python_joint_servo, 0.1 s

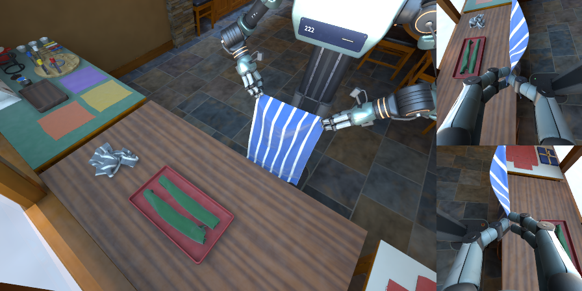R joints -13 36 141 73 -83 32, 337 -127 1187, 16 71 -68, 98 -1 22, 0, tips 0 -8 144, 12 6 145, -12 9 146. L joints -14 42 140 76 -78 32, 338 136 1187, 15 -71 -68, -98 0 -22, 0, tips 0 4 142, 12 -6 144, -12 -6 145. Torso joints 931. Base. Camera 978 168 1724, -49 -38 -78, -61 79 0
right.servo_j([-0.231, 0.632, 2.458, 1.266, -1.440, 0.562])
right.gripper.move(0.000)
right.move_thumb(0.000, -0.008, 0.144)
right.move_index(0.012, 0.006, 0.145)
right.move_middle(-0.012, 0.009, 0.146)
left.servo_j([-0.239, 0.725, 2.442, 1.330, -1.368, 0.552])
left.gripper.move(0.000)
left.move_thumb(0.000, 0.004, 0.142)
left.move_index(0.012, -0.006, 0.144)
left.move_middle(-0.012, -0.006, 0.145)
torso.move(0.931)
base.move(0.000, 0.000, 0.000)

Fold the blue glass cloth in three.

right.servo_j([-0.228, 0.527, 2.433, 1.181, -1.537, 0.523])
right.gripper.move(0.001)
right.move_thumb(0.000, 0.010, 0.134)
right.move_index(0.012, -0.007, 0.139)
right.move_middle(-0.012, -0.006, 0.139)
left.servo_j([-0.237, 0.618, 2.418, 1.248, -1.460, 0.521])
left.move_thumb(0.000, -0.009, 0.135)
left.move_index(0.012, 0.005, 0.139)
left.move_middle(-0.012, 0.005, 0.139)
